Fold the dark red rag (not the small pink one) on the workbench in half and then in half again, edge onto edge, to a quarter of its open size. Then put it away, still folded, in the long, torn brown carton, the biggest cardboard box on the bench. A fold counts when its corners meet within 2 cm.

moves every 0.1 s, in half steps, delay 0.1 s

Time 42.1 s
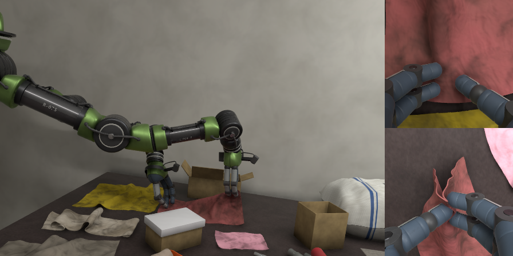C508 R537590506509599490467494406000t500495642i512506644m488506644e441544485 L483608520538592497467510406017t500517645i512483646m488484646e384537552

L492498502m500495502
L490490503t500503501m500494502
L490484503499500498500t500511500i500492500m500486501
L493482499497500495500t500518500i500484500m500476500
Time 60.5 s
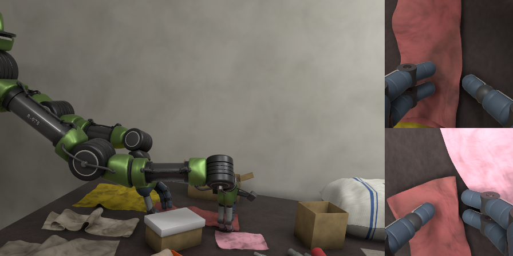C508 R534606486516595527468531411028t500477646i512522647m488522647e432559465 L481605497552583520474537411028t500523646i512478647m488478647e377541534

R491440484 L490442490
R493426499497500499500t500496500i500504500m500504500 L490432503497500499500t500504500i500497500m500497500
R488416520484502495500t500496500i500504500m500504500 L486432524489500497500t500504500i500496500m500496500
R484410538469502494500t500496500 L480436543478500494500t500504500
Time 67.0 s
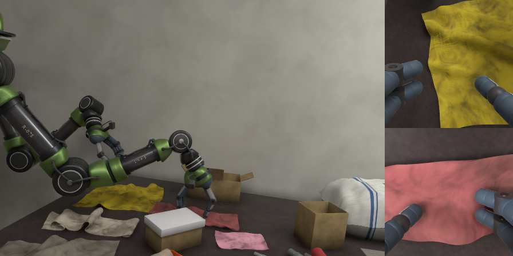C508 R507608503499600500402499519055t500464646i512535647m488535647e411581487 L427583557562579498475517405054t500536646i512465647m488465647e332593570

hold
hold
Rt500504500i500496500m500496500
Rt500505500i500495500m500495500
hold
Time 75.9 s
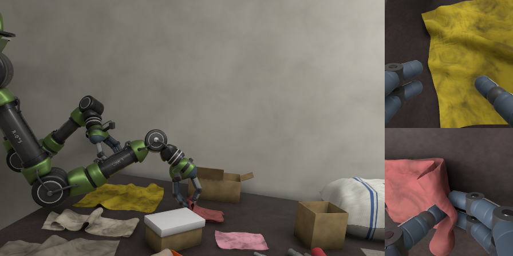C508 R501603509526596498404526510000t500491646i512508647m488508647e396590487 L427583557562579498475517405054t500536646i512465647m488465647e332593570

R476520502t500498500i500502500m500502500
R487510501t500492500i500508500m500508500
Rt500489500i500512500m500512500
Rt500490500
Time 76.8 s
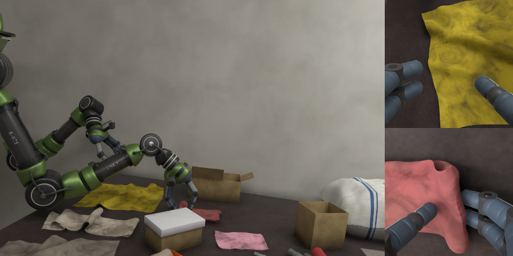C508 R498607509525597498404526510023t500479646i512520647m488519647e392592486 L427583557562579498475517405054t500536646i512465647m488465647e332593570

R474486503500500509500t500497500i500503500m500503500
R468478504501500513500t500492500i500508500m500508500
R470472503501500515500
R476458502498500517500
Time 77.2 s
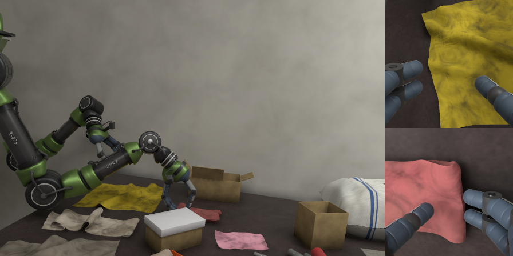C508 R495605510522598498403522510033t500475646i512524647m488524647e392592487 L427583557562579498475517405054t500536646i512465647m488465647e332593570

R487446501496502518500
R497434499493502520500
R512428498492502523500
R538426490484504525500
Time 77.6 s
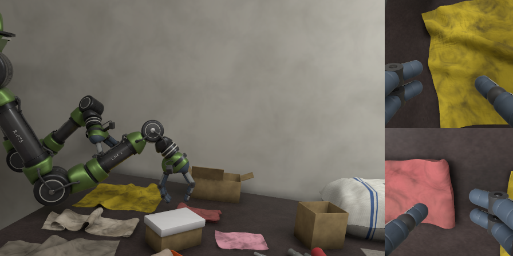C508 R492598510512599497401512511043t500469646i512529647m488530647e398589489 L427583557562579498475517405054t500536646i512465647m488465647e332593570

R564424483478508526500
R583424477473510526500
R587428475472510524500
R563448481479508516500
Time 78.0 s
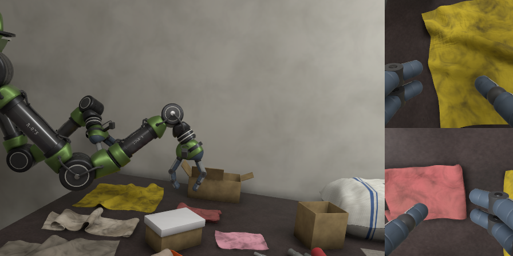C508 R500586507496599486401498514044t500469646i512530647m488530647e415576494 L427583557562579498476517405054t500536646i512465647m488465647e332593570

R532470492
hold
hold
hold
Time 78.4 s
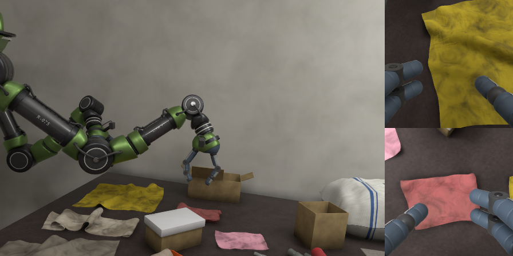C508 R508579504487597478402491518044t500469646i512530647m488530647e425565496 L427583557562579498476517405054t500536646i512465647m488465647e332593570

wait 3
R498498501
hold
hold
R488520511513496495500
R477542520526494490500
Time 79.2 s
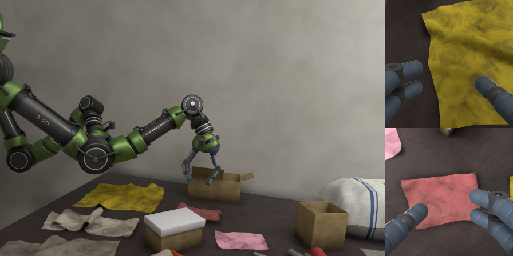C508 R508579504488597478402492518044t500469646i512530647m488530647e425565496 L427583557562579498475517405054t500536646i512465647m488465647e332593570

R469562526537490484500
R467562527539492483500
R477544520527494487500
hold
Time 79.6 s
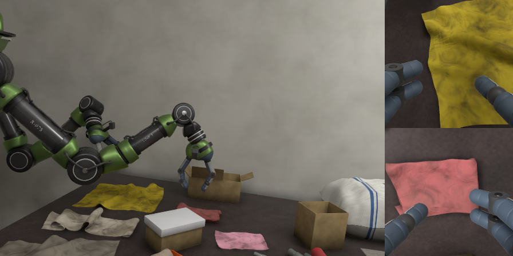C508 R505588509496600494401497512044t500469646i512530647m488530647e417574492 L427583557562579498475517405054t500536646i512465647m488465647e332593570

R496504505505498497500
hold
hold
hold
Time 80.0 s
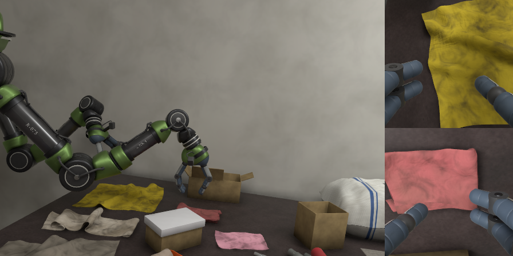C508 R504591510499600501401499511044t500469646i512530647m488530647e414578491 L427583557562579498475517405054t500536646i512465647m488465647e332593570

hold
R498522501
R498548501
R497568499
R496570500
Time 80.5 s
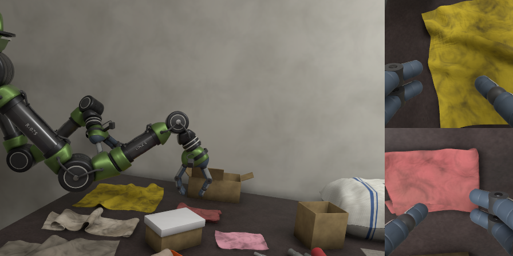C508 R504594510499600501401499511044t500469646i512530647m488530647e413578490 L427583557562579498475517405054t500536646i512465647m488465647e332593570

R497562499
R496552502
R498538501
R498528501
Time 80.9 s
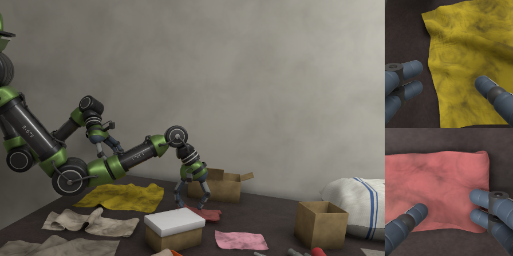C508 R504605510499600501401499511044t500469646i512530647m488530647e409582489 L427583557562579498475517405054t500536646i512465647m488465647e332593570

hold
hold
hold
hold
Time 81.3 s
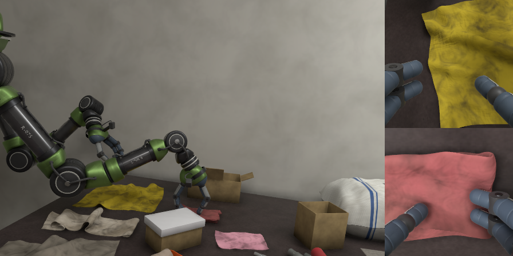C508 R504608510500600501401500511044t500469646i512530647m488530647e408582489 L427583557562579498476517405054t500536646i512465647m488465647e332593570

Rt500506500i500494500m500494500
hold
hold
Rt500506500i500494500m500494500
Rt500506500i500495500m500494500
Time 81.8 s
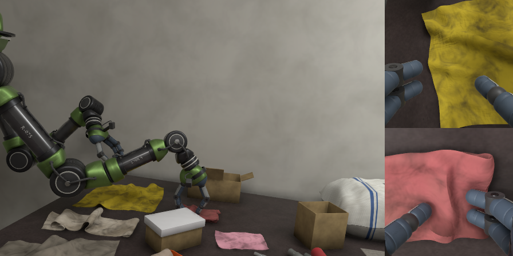C508 R504608510500600501401500511035t500474646i512525647m488525647e408582489 L427583557562579498475517405054t500536646i512465647m488465647e332593570

Ri500494500
Rt500506500i500494500m500494500
Rt500506500i500494500m500494500
Ri500494500
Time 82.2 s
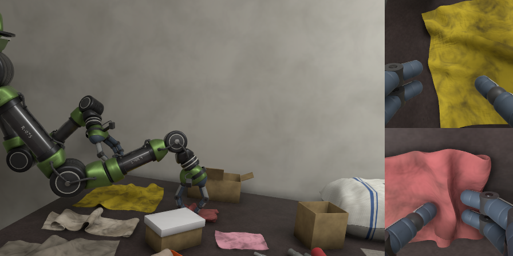C508 R504608510500600501401500511024t500479646i512520647m488520647e408582489 L427583557562579498475517405054t500536646i512465647m488465647e332593570

Rt500506500i500494500m500494500
Rt500506500i500494500m500494500
Ri500494500m500494500
Rt500505498i500495498m500496498
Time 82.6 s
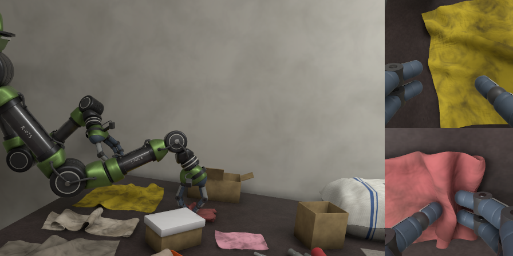C508 R504608510500600501401500511012t500485646i512514647m488514647e408582489 L427583557562579498476517405054t500536646i512465647m488465647e332593570

Rt500513494i500489496m500489496
Rt500518491i500486494m500486494
Rt500514494i500489496m500489496
Rt500511495i500491496m500491496
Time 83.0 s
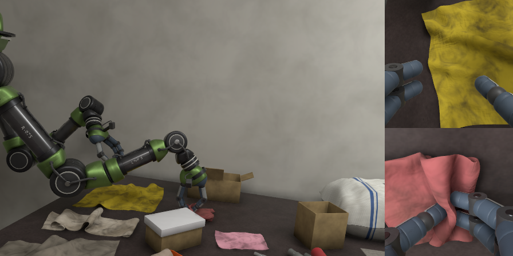C508 R504609510500600501401499511001t500491644i512509646m488509646e408582489 L427583557562579498476517405054t500536646i512465647m488465647e332593570

Rt500510496i500491497m500492497
Ri500492497
Rt500509496m500493497
Rt500508497i500493498m500493498 L504500495t500504500i500496500m500496500
R500486500m500494498 L534500475t500508500i500492500m500492500
R502472499i500494498 L567500452t500504500i500496500m500496500
R504458500t500507497 L590502435499502494500t500510500i500490500m500490500
R506452499i500495498m500495498 L593504433495504487500t500504500i500496500m500496500
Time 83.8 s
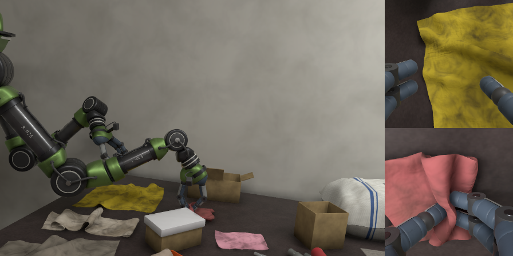C508 R504606510499600501401499511001t500491644i512509646m488509646e409582489 L434583553562579498475517405065t500542646i512459647m488460647e335591569

R511450499t500506498 L584508438492506473500t500511500i500489500m500489500
R513452499t500505498i500496498m500496498 L577508444489508463500t500504500i500496500m500496500
R513454499 L572512449488510457500t500509500i500491500m500491500
R515454499m500497499 L571512450486510453500t500504500i500496500m500496500
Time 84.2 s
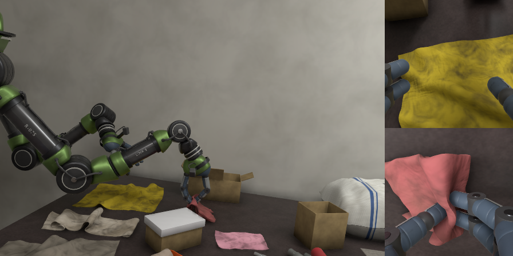C508 R506599510499600501401499510001t500491644i512509646m488509646e412579490 L449585541572569492475516405082t500550646i512451647m488451647e340589565

R515454499t500504499i500497499 L569514451484510454500t500508500i500492500m500492500
R517452498i500496499 L569514451483510452500t500504500i500495500m500495500
R515454499 L571512450486510453500t500507500i500493500m500493500
R515454499 L571512450486510453500
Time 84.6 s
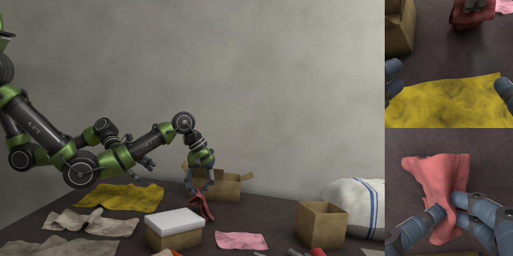C508 R509591510499600501401499511002t500491645i512509646m488509646e417575491 L461586532586547482472514405097t500557646i512444647m488444647e338590564

R515454499 L571512450486510453500t500506500i500494500m500494500
R515456499t500503499i500497499m500497499 L566514454487510455500
R509468500i500498499 L546510468489506467500
Rt500502499m500498499
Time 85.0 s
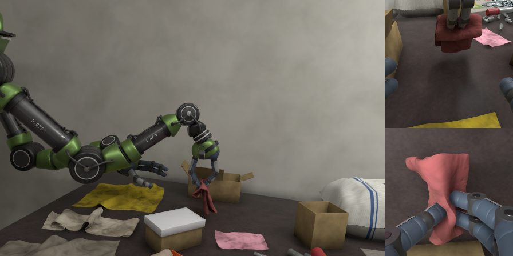C508 R512584509499600501401499511002t500490645i512509646m488509646e421571491 L473588523594523473470513405109t500564646i512438647m488438647e340589563

hold
hold
hold
hold
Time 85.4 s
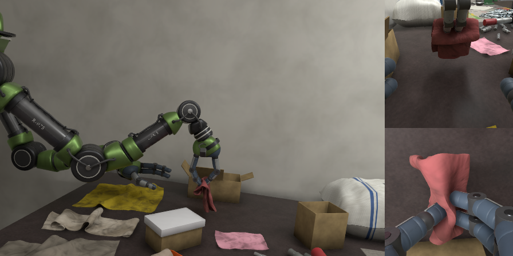C508 R512583509499600501401499511002t500490645i512509646m488509646e422570492 L475588522595518473470512405110t500564646i512437647m488437647e342588562

Rt500503499m500497499
Ri500497499
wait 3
Lt500501500m500499500
Lt500503500i500496500m500496500
Lt500507500i500492500m500492500
Lt500509500i500490500m500491500
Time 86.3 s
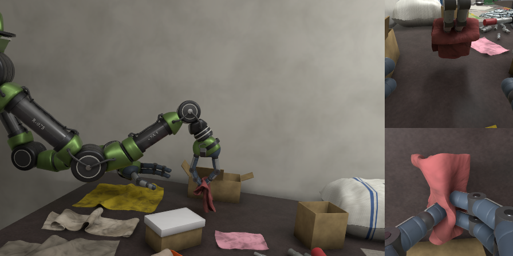C508 R512583509499600501401499511002t500490645i512509646m488509646e422570492 L475589522595518473470512405114t500566646i512435647m488435647e342588562

Lt500508500m500493500
hold
Li500499500
hold
hold
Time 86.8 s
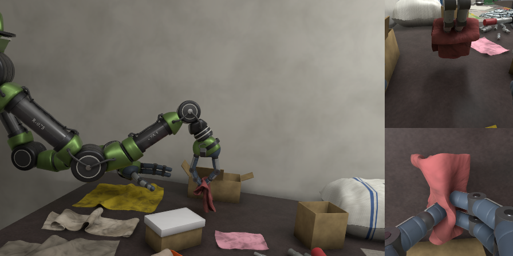C508 R512583509499600501401499511002t500490645i512509646m488509646e422570492 L475589522595518473470512405126t500575646i512426647m488426647e342588562

R503494501513516499500 L490498503503498501500t500491500i500508500m500508500
R507490501526532502500 L482498508505498504500t500488500i500512500m500512500
R512486498538548502500 L474498510507496508500
R514484497543554504500 L470498512508494510500t500491499i500509499m500509499
R517484493543560504500i500498499 L468498513510494510500t500490499i500510499m500510499
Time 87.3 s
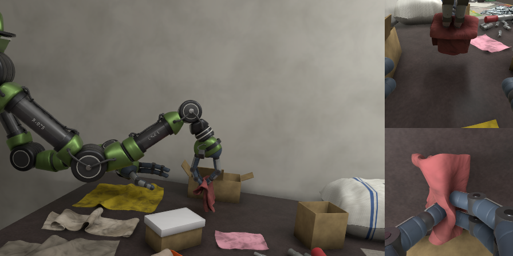C508 R513582510500599512403497524002t500490645i512509646m488509646e423569490 L473589523594520474471514405111t500565646i512437647m488437647e340589562

R516484491544566505500 L465500515510494510500t500490499i500511499m500510499
R516484491536576508500 L464498518511494512500t500489500i500511500m500511500
R514484492526586513500 L461498517511492512500t500488500i500512500m500512500
R513482495503600521500 L460498518512492514500t500488500i500513500m500513500
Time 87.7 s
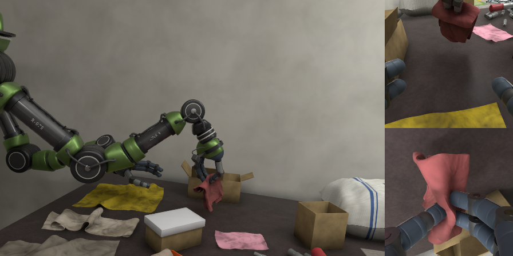C508 R517580509507593535419485556002t500490645i512509646m488509646e425568486 L467589525594527479473518405088t500553645i512449646m488448646e336591562

R515484499484612525500 L460498518512492514500t500488500i500512500m500512500
R523486504474614514500 L461498517511492512500t500488500i500512500m500512500
R530492509470610496500 L465500515508492511500t500488500i500512500m500512500
R535500510481598474500 L475500509507494508500t500488500i500512500m500512500
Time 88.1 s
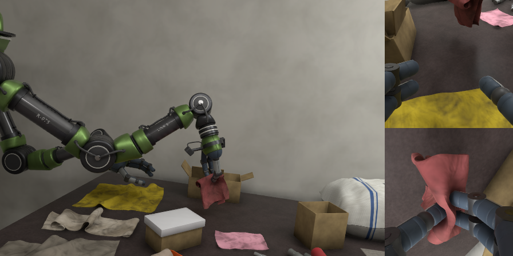C508 R520578508516595526468480592002t500490645i512509646m488509646e430560492 L461589529592536485476522406060t500539646i512462646m488462647e332593563

R537504509493588458500 Lt500498500i500502500m500502500
R531508506514580447500 L494498501t500490498i500507499m500507499
R520508503534576442500 Lt500495500i500505500m500505500
R508508502555574442500 Lt500491498i500507499m500507499
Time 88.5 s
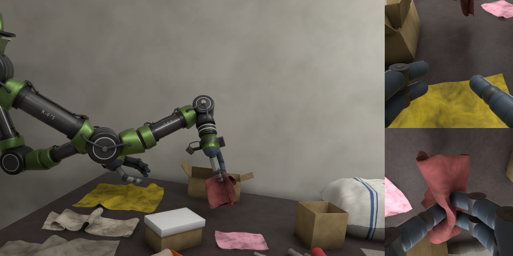C508 R527579509541591505518487598002t500490645i512509646m488509646e430557498 L458589530591539489478525406042t500530645i512471646m488471646e331593562

R500506500571572450500 Lt500499501i500502501m500502501
R494504497584572463500 Lt500494499i500504499m500504499
R489502497597570474500 Lt500502501i500500501m500500501
R485500497606568490500
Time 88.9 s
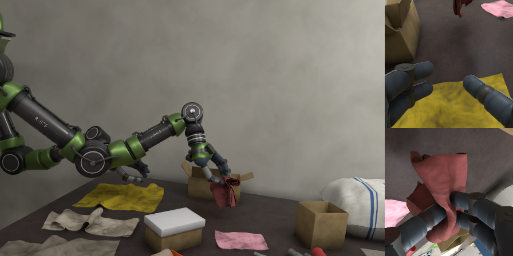C508 R529580509570571509545446571002t500490645i512509646m488509646e423568494 L458589530591539489478525406030t500523645i512477646m488476646e331593562

R480498497611566503500
R476494497611564519500 Li500499500m500499500
R472492499606564531500
R468490499597562543500
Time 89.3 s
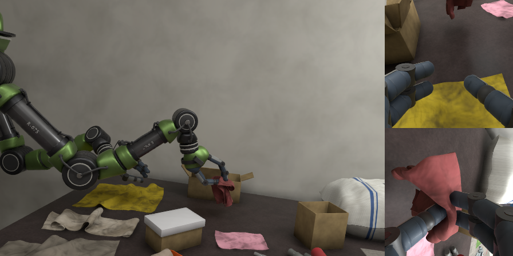C508 R526580509579558520558419506002t500490645i512509646m488509646e418575485 L458589530591539489478525406031t500525645i512476647m488476647e331593562

R464488501584560550500
R462488502569558555500
R461488503554558557500
R462490505536560558500
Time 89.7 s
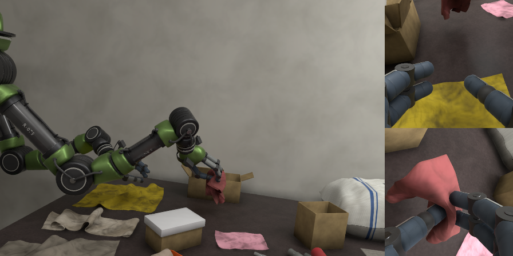C508 R521579509572565524566447446002t500490645i512509646m488509646e418576479 L458589530591539489478525406032t500525645i512476647m488476647e331593562

R461492508521562555500
R465496510507566553500
R467500511497568552500
R472504511492568552500
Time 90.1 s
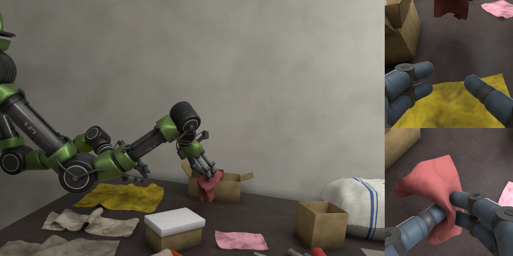C508 R515578510555582514553479418002t500490645i512509646m488509646e420574480 L458589530591539489478525406032t500525645i512476647m488476647e331593562

R474504510493566554500
R470506507499564553500
R467506507504562553500
R463506504508558548500
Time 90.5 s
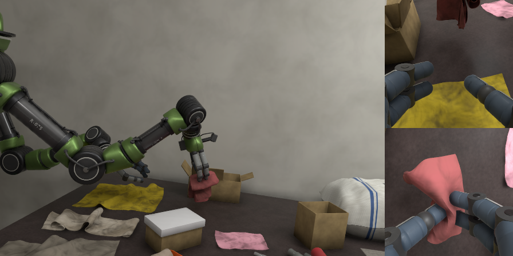C508 R510580511528596495523489403002t500490645i512509646m488509646e425569485 L458589530591539489478525406032t500525645i512476647m488476647e331593562

R462504502511556544500
R463502500511550540500
R464500501509544536500
R473498501507530526500
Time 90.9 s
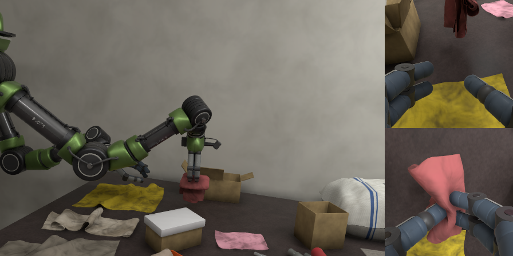C508 R503581512500600497492497400002t500490645i512509646m488509646e427566485 L458589530591539489478525406032t500525645i512476647m488476647e331593562

hold
hold
hold
hold
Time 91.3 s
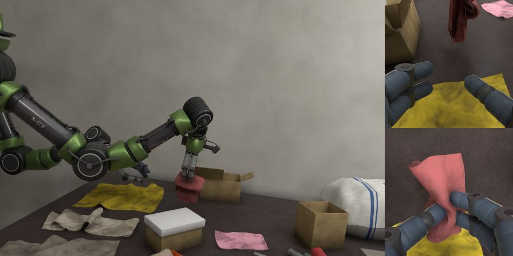C508 R500581512489599501479498402002t500490645i512509646m488509646e427566484 L458589530591539489478525406032t500525645i512476647m488476647e331593562

hold
hold
R497498499 L497498499
hold
